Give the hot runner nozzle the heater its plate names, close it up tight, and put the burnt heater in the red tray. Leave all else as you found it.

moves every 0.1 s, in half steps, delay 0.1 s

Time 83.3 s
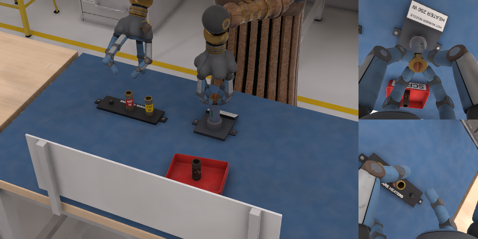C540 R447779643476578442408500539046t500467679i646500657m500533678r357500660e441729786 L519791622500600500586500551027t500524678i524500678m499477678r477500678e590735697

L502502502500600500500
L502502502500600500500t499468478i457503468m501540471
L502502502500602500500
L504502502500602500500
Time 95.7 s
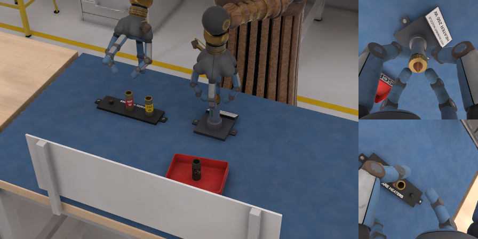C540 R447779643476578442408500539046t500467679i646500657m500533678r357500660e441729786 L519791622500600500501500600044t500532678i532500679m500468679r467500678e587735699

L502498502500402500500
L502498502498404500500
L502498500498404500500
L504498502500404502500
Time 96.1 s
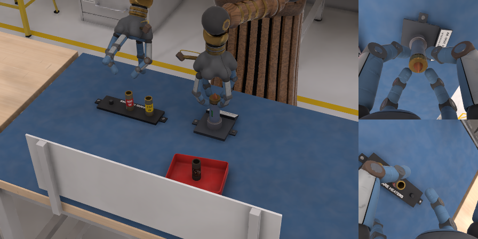C540 R447779643476578442408500539046t500467679i646500657m500533678r357500660e441729786 L519791622500600500432500573044t500532678i532500679m500468679r467500678e585735702

L504498500500406500500
L504498500500436500500
L502498502
hold
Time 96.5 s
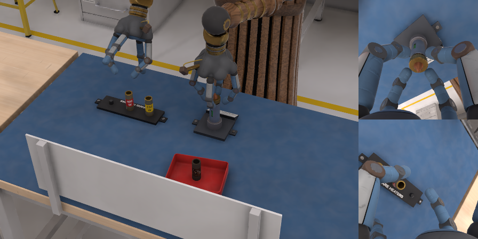C540 R447779643476578442408500539046t500467679i646500657m500533678r357500660e441729786 L519791622500600500404500526044t500532678i532500679m500468679r467500678e583735703

hold
L502498502500500500500i498500500m500502500r501500501
Lt500496501i495500500m500506500r504500501
Li495500500r505500500
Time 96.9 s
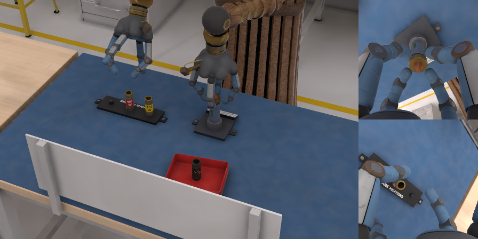C540 R447779643476578442408500539046t500467679i646500657m500533678r357500660e441729786 L519791622500600500403500525041t500531679i530500679m500470679r468500679e583735703

Lt500496501i494500500m500506500r506500500
Lt500494500i494500500m500506500r506500500
Lt500494500i494500500m500501500r506500500
Lt500494499i499500499r506500499
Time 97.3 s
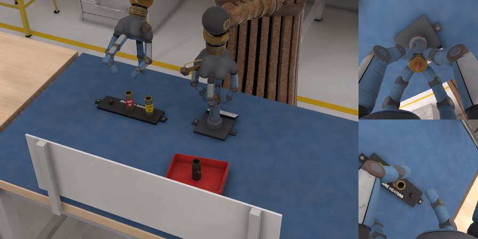C540 R447779643476578442408500539046t500467679i646500657m500533678r357500660e441729786 L519791622500600500403500525032t500526680i526500680m500474680r474500680e583735703

Lt500490494i484500491m500517491r515500492
Lt500478486i467500479m500535479r532500480
Lt500473482i460500472m500542471r538501472
L504498500500502500500t500477486i465500478m500536477r533500478
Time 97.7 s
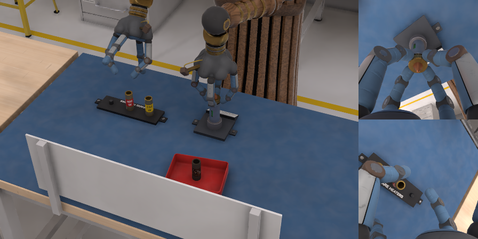C540 R447779643476578442408500539046t500467679i646500657m500533678r357500660e441729786 L519791622500600500403500525028t500523679i524500679m500476679r476500679e583735703

L504496500498534500500m500535478
L504496500498574500500t500477486i465500478m500536477r533500478
L504496500500594500500t500473483i461500473m501540473r538500474
L502496500502600500500t500470480i457500469m501544468r541500469
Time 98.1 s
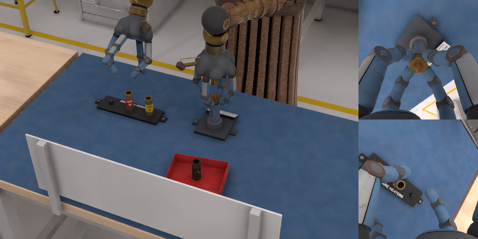C540 R447779643476578442408500539046t500467679i646500657m500533678r357500660e441729786 L519791622500600500425500566028t500523679i524500679m500476679r476500678e585736702

L502496500500600500500t500469479i455500466m500546466r543500467
L502496500500598502500m500546465
L502496500500598502500
L502496500500598500500m501545466r543499467
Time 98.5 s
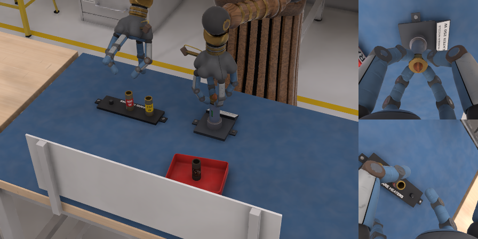C540 R447779643476578442408500539046t500467679i646500657m500533678r357500660e441729786 L519791622500600500492500600027t500523678i524500678m500476679r476500678e588736700

R502498502 L502496500500598500500
L502496500500598500500
L502496500500598500500
L502496500500600500500
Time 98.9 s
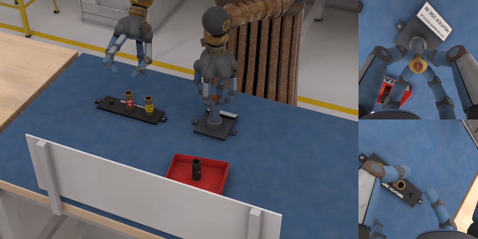C540 R447779643476578442408500539046t500467679i646500657m500533678r357500660e441729786 L519791622500600500556500583027t500523678i524500678m500476679r477500678e589735698

L502496500500600500500
L502496502500598500500
L502496502500598502500
L502496502500598502500
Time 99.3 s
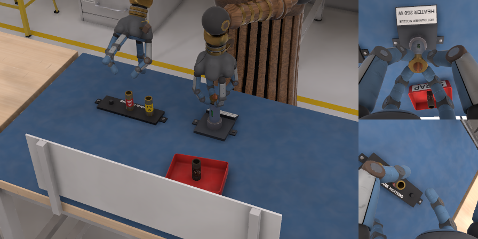C540 R447779643476578442408500539046t500467679i646500657m500533678r357500660e441729786 L519791622500600500599500512027t500523678i524500678m500476679r477500678e593735695

L502496502500598500500
L502496502500598500500
L502496502500598500500
L502496502500598500500
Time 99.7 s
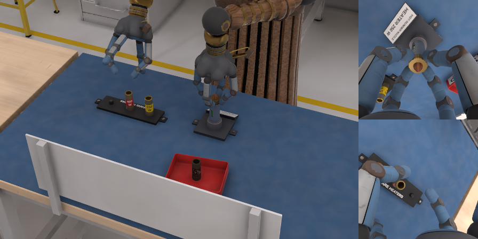C540 R447779643476578442408500539046t500467679i646500657m500533678r357500660e441729786 L519791622500600500585500448027t500523678i524500678m500476679r477499678e595734693

L502496502500598500500
L502496502500600502500
L502496502500600502500
L502496502500598500500
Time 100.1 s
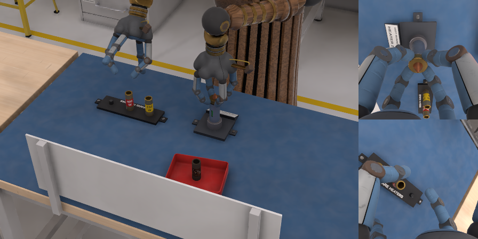C540 R447779643476578442408500539046t500467679i646500657m500533678r357500660e441729786 L519792622500600500515500401027t500523678i524500678m501476679r477499678e599733689

L502496502500598500500i455498466r543500467e517488472
L502496502500598502500
L502496502500598502500
L502496502500576500500
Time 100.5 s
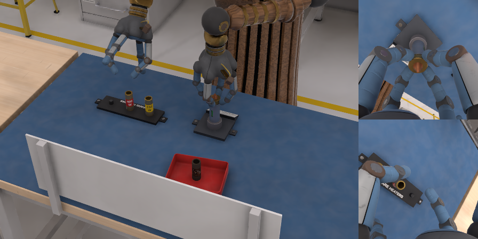C540 R447779643476578442408500539046t500467679i646500657m500533678r357500660e441729786 L519792622500600500443500418027t500523678i524500678m500476679r477499678e603731684

L504496502500534500500
hold
L502496500500500502500t500471481i458499469m500543468r541500470
Lt500476486i464499477m500537476r534500478
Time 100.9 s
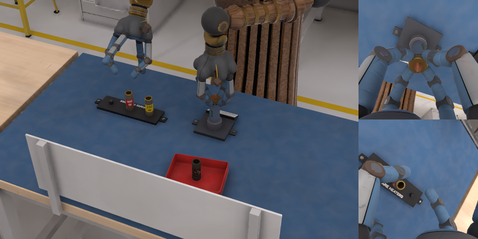C540 R446779643476578442408500539046t500467679i646500657m500533678r357500660e441729786 L519792622500600500431500428027t500523678i524500678m500476679r477499678e603731683

hold
Lt500487493i481499490m500520490r519500490
L502496502500498500500t500499500i499500500m500501500r501500500e501494490
L502496502500496500500t500501500i501500500m500499500r499500500e506492487
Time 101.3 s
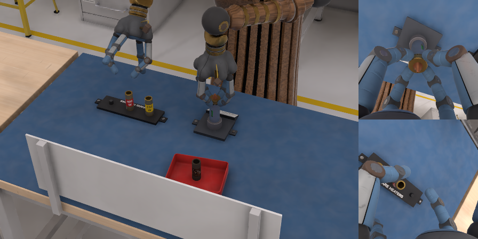C540 R447779643476578442408500539046t500467679i646500657m500533678r357500660e441729786 L519791622500600500431500428029t500524679i525500679m500475679r476499679e603731683

L504498500500494500500t500501499i501500499m500499499r499500499e506492487
L504498502500482502500t500501499i501500499m500499499r499500499e501496492
L504498502500468502500t500502499i502500499m500499499r498500499
L504498502500446500500t500507500i506500500m499494499r494501500
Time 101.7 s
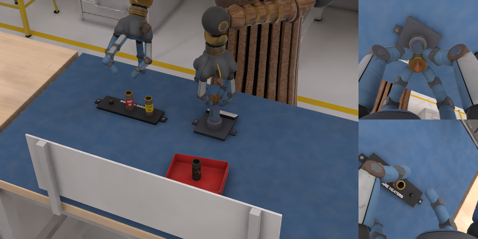C540 R447779643476578442408500539046t500467679i646500657m500533678r357500660e441729786 L519791622500600500439500421034t500526678i527500679m501472679r474499679e605730681

L502498502500418500500
L502498502500402500500m500496500
L502500502500400500500i501500500
L502500502500400500500
